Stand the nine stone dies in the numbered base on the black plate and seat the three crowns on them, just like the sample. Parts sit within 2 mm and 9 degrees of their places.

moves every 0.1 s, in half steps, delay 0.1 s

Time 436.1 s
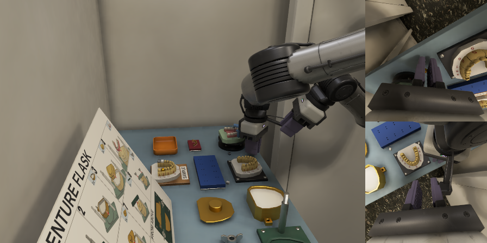C523 R573586451448582525524486596022e661587473 L557614470500600500449500414009e547532398

L504500507500394500500
L503500508500406500500
L500500504500442500500
hold
hold
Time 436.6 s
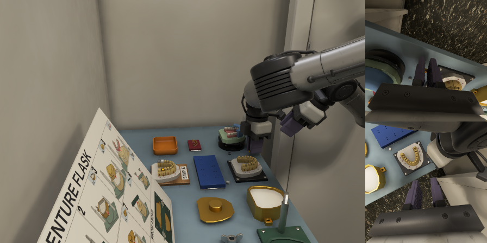C523 R573586451448582525524485596022e661587473 L558614472500600500530500405009e549536397

L500500500500500500500
hold
L500502500
L500506500
L501510502500498500500
L501514502
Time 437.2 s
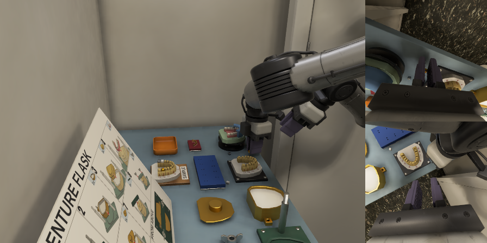C523 R573586451448582525524485596022e661587473 L558615472500600500532500405009e549537397

L501516502
L500514500
L500508500500500500510
L500504500500500500506
hold
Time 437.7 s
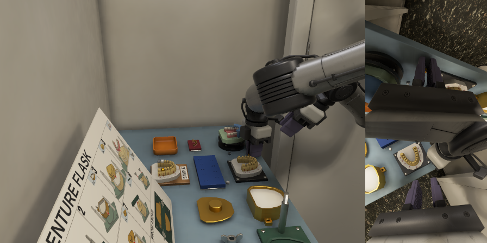C523 R573586451448582525524485596022e661587473 L558618472500600500533500405009e551539398

hold
hold
hold
L500498500
L500486500
L500472500502500499500
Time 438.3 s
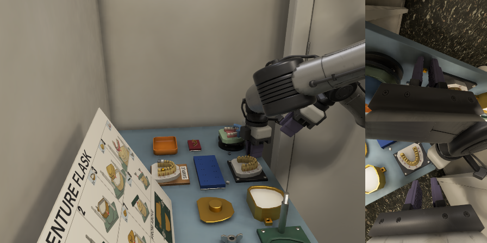C523 R573586451448582525524485596022e661587473 L558618472500600500533500405015e551539398

L497456499504504491503
L497450499503506479500
L497460499508510467500
L500480500511514458500
L501502497511512458500
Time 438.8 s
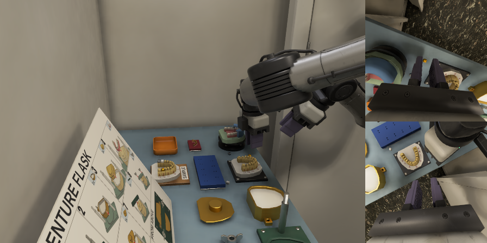C523 R573586451448582525524486596022e661587473 L558608472514599503528499404018e547535393

L501516497509510466500
L502514499506506480500
L500504500503502493500
hold
hold
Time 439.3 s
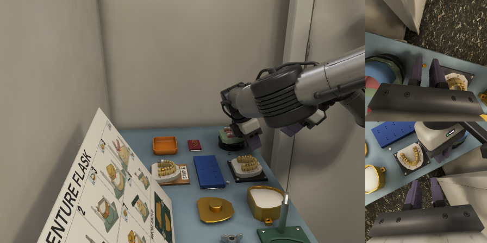C523 R573586451448582525524485596022e661587473 L558610472538592508521500402018e549541391

L498512501e501498506
L499522503
L501526502
L502524499
L499518498
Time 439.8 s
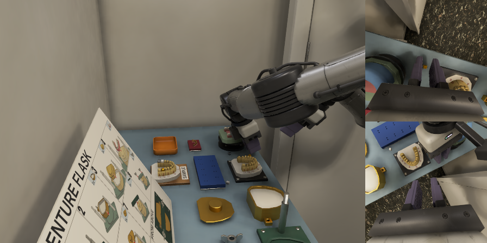C523 R573586451448582525524485596022e661587473 L558613472538592508521500402018e550541392

L500514500
L500510500
hold
L500502500
L500500500498500501488
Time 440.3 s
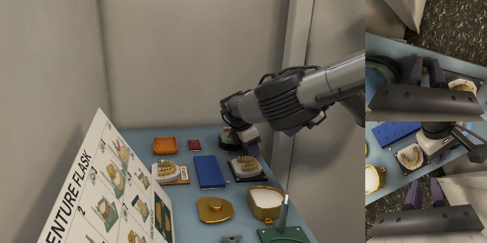C523 R573586451448582525524485596022e661587473 L558617472538592508521500402018e551543393

hold
hold
hold
hold
hold
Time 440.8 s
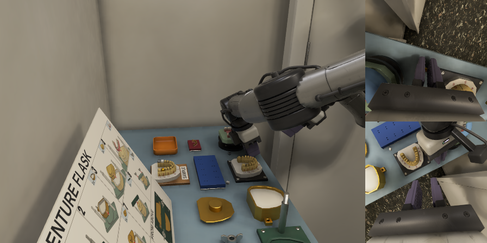C523 R573586451448582525524485596022e661587473 L558617472538592508521500402009e551543393

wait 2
L500484500
L499466498
L492442484
L487428464
L478432431500498500500e452460419
